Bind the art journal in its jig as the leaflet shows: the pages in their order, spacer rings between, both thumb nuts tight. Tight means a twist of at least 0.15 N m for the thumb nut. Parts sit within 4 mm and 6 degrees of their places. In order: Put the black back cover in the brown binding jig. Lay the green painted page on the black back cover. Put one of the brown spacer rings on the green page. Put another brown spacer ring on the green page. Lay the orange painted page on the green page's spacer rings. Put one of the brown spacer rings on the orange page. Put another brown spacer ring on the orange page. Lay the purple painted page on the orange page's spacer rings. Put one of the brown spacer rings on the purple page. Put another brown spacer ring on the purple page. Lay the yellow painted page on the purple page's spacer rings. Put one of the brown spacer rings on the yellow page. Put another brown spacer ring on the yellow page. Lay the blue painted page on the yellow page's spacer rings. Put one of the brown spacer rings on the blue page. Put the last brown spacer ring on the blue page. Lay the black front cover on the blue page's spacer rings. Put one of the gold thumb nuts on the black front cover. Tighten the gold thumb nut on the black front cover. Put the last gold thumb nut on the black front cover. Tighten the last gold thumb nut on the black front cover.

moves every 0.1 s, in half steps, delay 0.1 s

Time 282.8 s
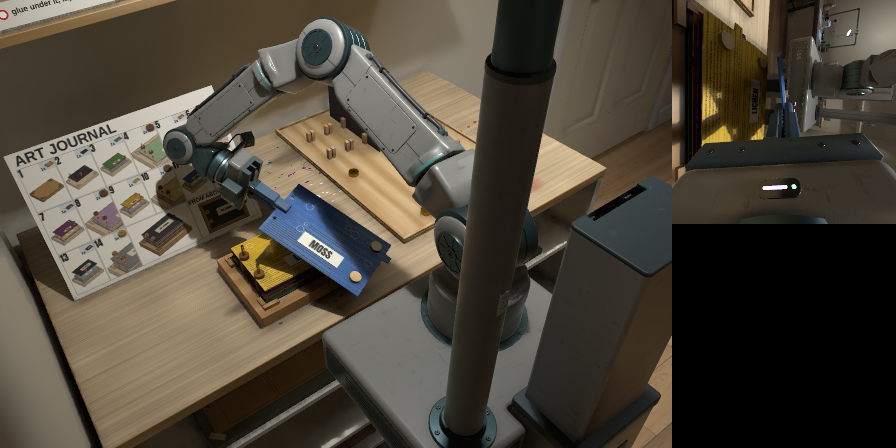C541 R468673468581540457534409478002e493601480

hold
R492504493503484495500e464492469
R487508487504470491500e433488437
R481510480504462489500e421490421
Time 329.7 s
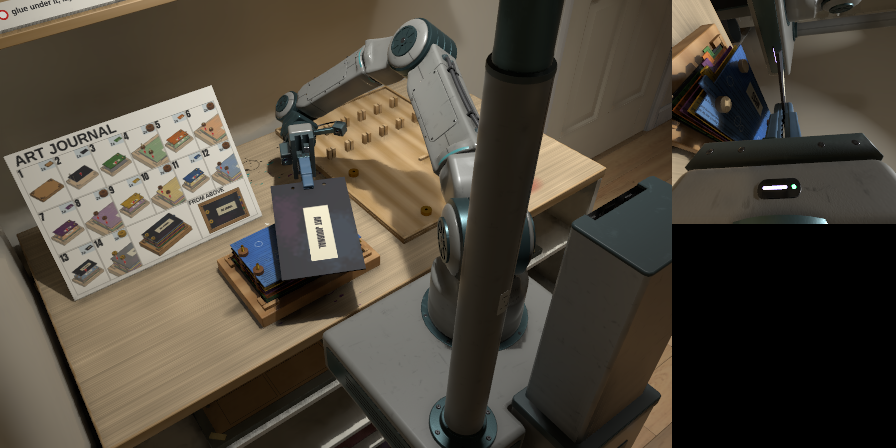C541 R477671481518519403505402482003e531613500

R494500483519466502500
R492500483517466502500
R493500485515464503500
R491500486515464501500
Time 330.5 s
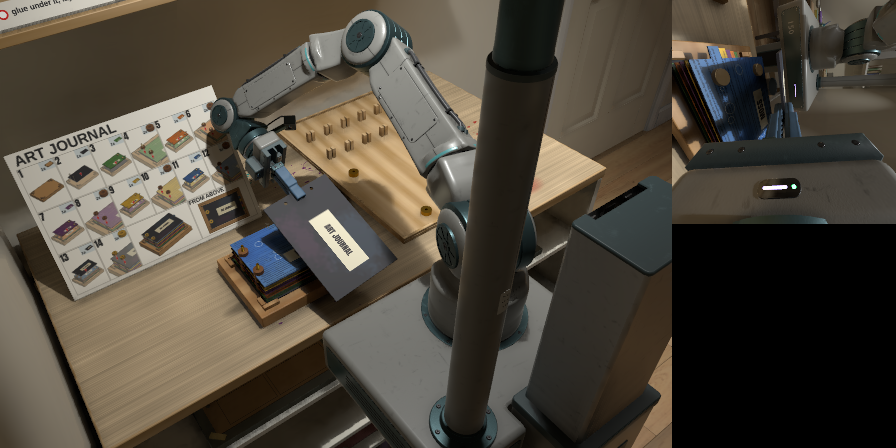C541 R474672475562539432521408466003e511605492

R488500484507462494500e427474449
R488500484505462493500e417466432
R489500486505464493500e421470432
R492500492503478495500e451484456
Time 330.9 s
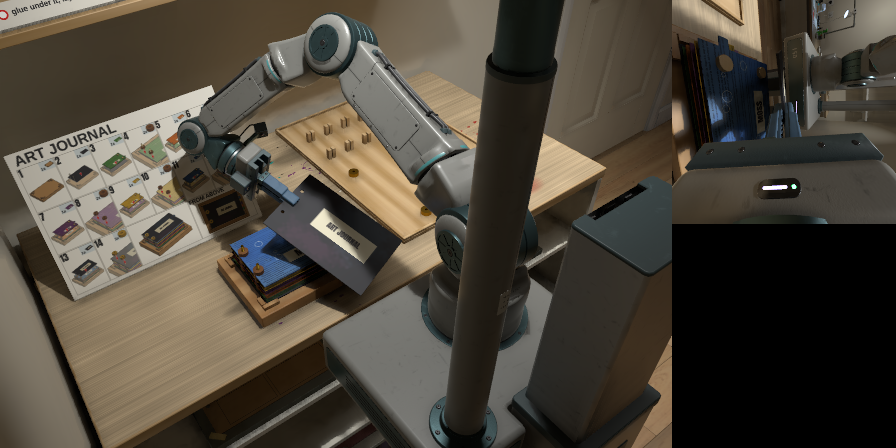C541 R472672472578539451526409468003e497600482

R498498498
hold
hold
R492502493501484496500e469496470
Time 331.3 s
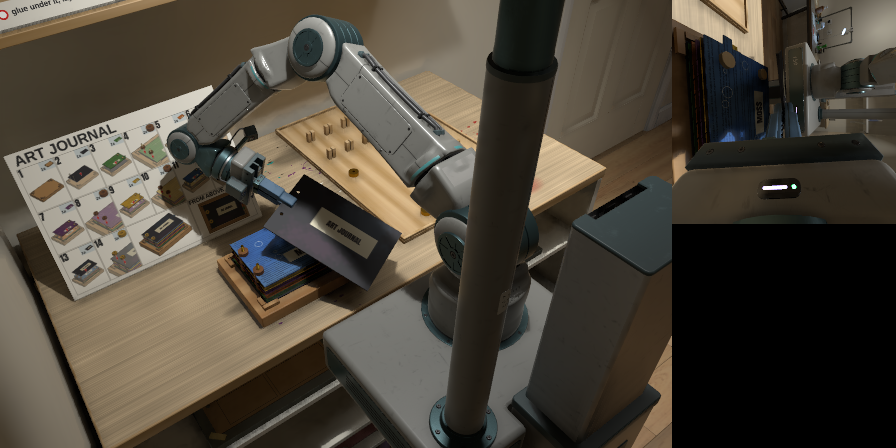C541 R471672471583538459527409470003e491598476

R487504487500468492500e442492441
R482504482500462490500e433494429
R482506484500462490500e442500431
R482506484500462490500e446504432
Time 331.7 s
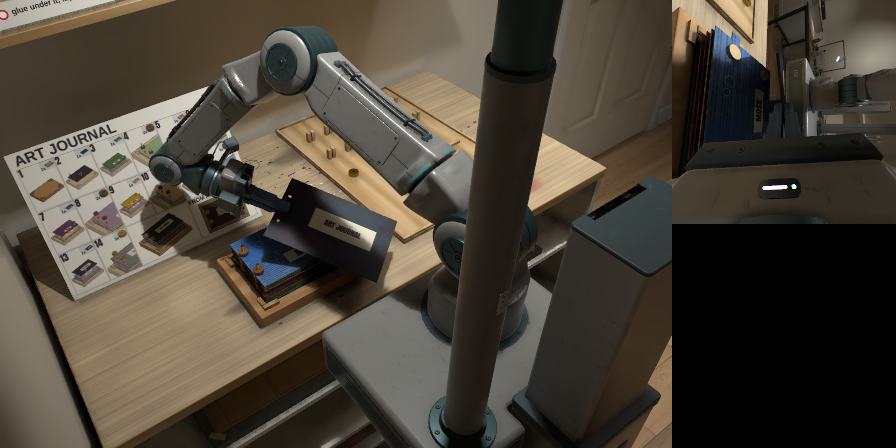C541 R468672468591534475528407474003e481597467

R480506482497462488500e448508434
R480508482497462486500e450512433
R480512482497464486500e454516432
R477512480495464487500e459516433
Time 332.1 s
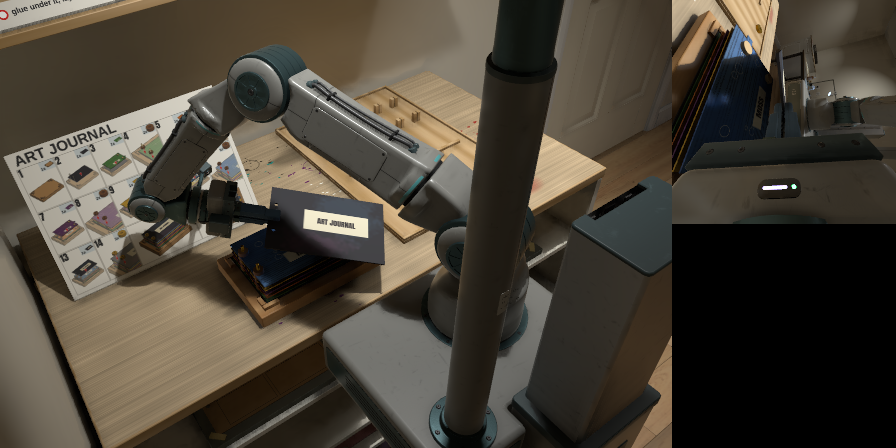C541 R464674465597525504525404484003e470598453

R475512479495464485500e464520438
R475514479495464485500e466522438
R475514479495464485500e468520429
R475516479493464485500e470516419
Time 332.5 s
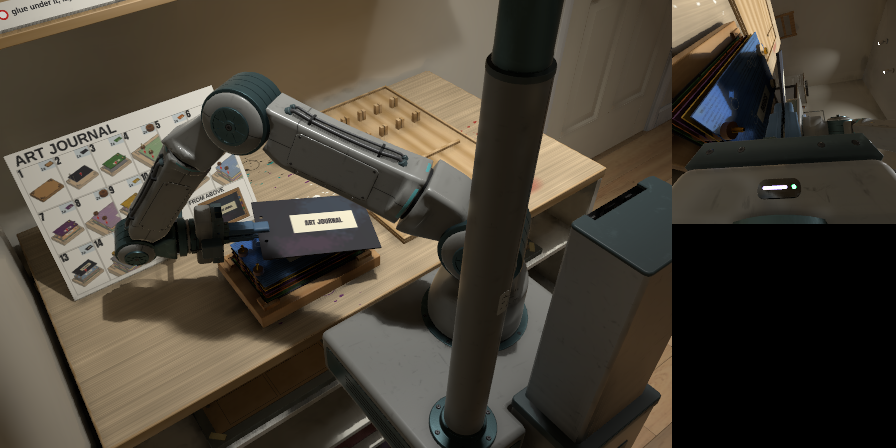C541 R459677461595516526519402493003e462603439

R473516479493464487500e473516416
R475514481493468489500e481512422
R480512484493474489500e486514436
R487508489496482493500e492508457
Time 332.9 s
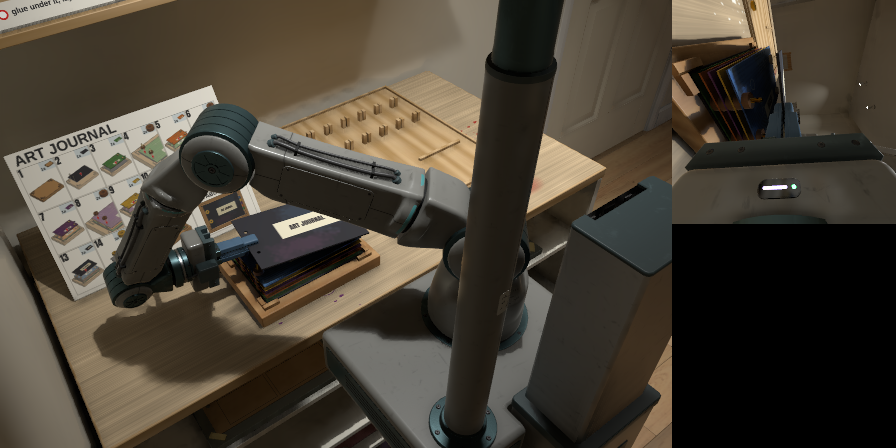C541 R453681456586509551509400502003e456606422

R492504493499490496500e495506470
hold
R498500500
hold
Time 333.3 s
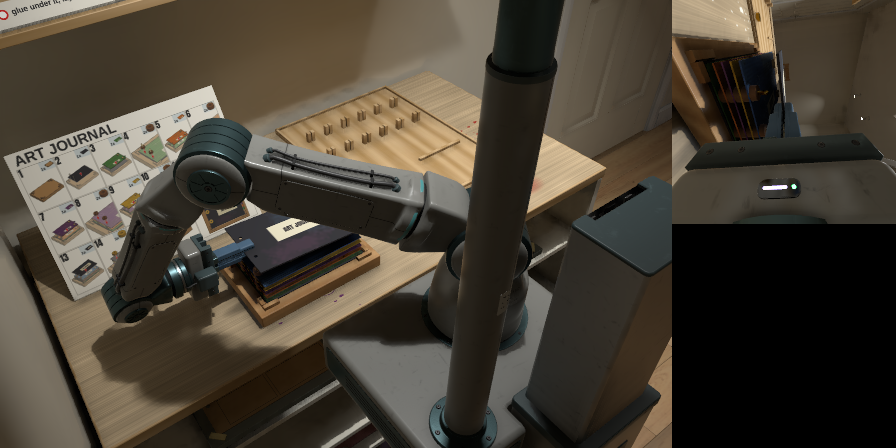C541 R451681455583507556506400504003e455607415

hold
R502500500
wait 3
R500504498e498504490
R500510498500498500500e496508482
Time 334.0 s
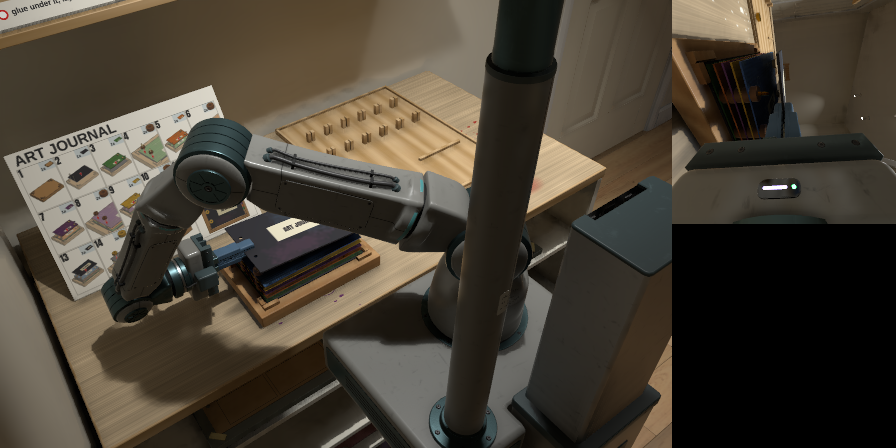C541 R451682455583507556506400504003e455607416

R500516498e496512480
R502518498e494516483
R502518500502500498500
R500514500
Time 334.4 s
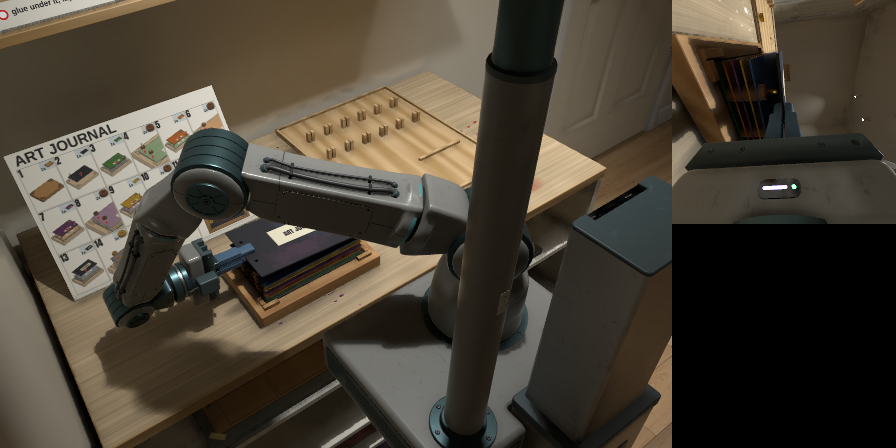C541 R451685454582507557506400504003e454610412

R500512500503498495500
R500508500505498495500
R500504500
R500502500502500498500
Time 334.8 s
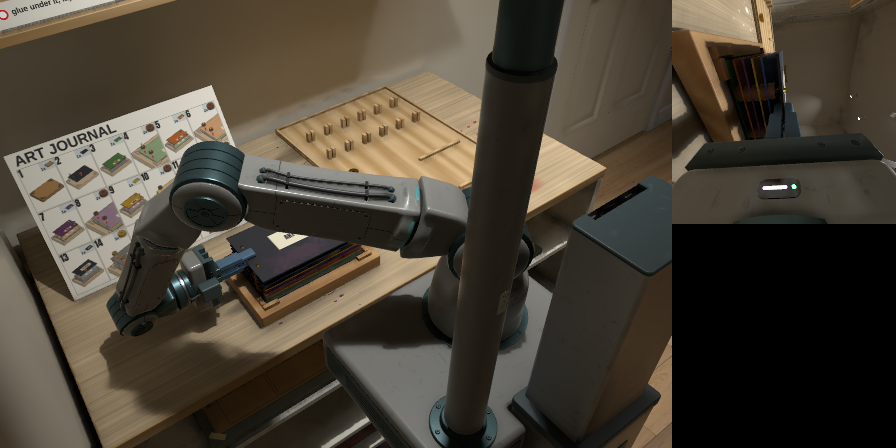C541 R451687454582503557503400502003e453614411

R500500500
hold
hold
hold
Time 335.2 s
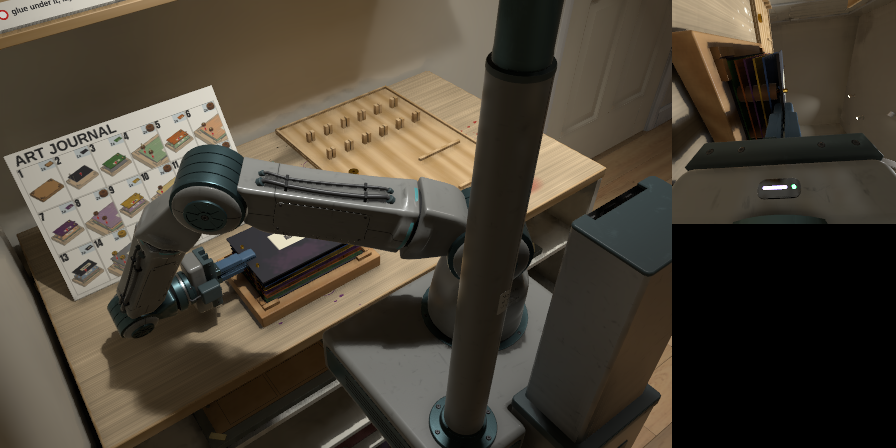C541 R451687454582502557502400501003e453615411

R500500500500500500514
R500500500500500500506
hold
hold
R497500497
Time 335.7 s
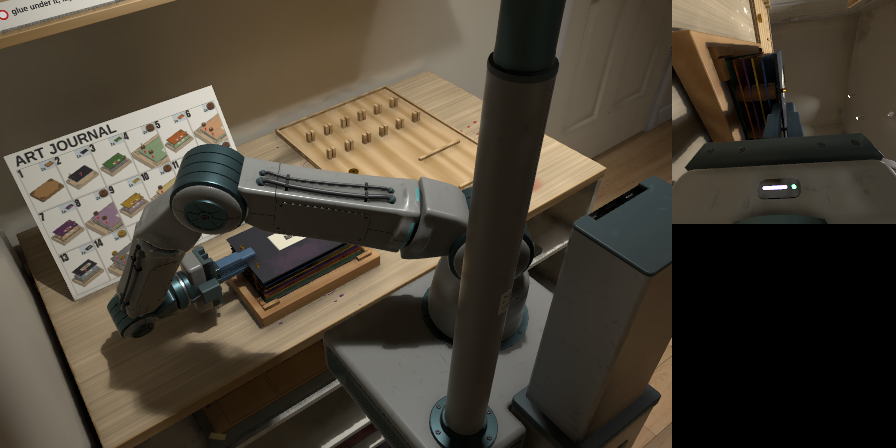C541 R451687454582502557502400501007e453615411

R490498492e497508486
R478500484e496516472
R464500477e496524462
R464500475e496526464
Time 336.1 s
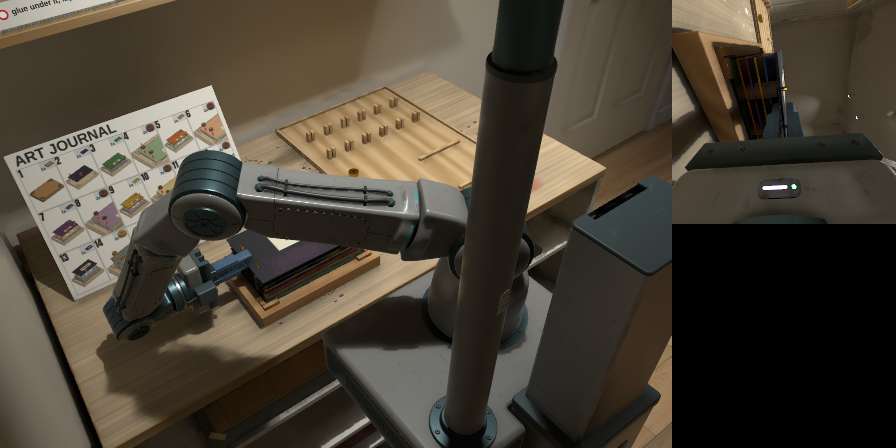C541 R449687453582502557502400501008e452616408

R471498482e496522474
R486496491e500508484
R496490499500502502500e503494493
R506474509499502504500
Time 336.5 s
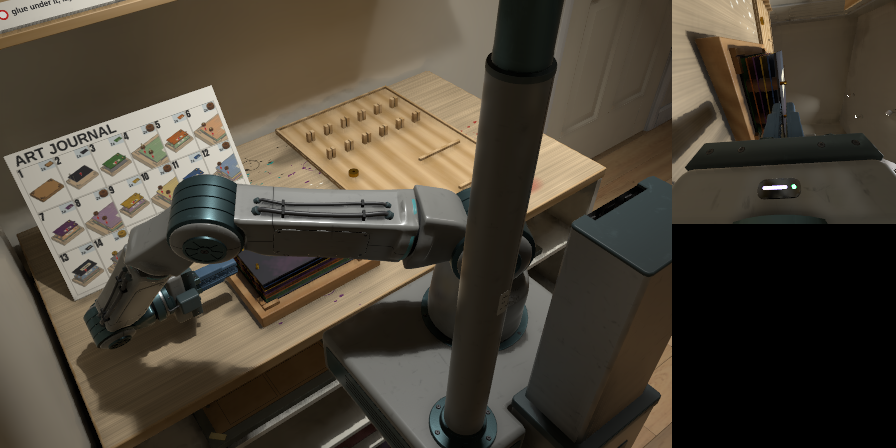C541 R443687449582502557502400501007e452620402

R515456521498504509500
R524446536496506517500
R533440548495510524500
R540446559494512528532
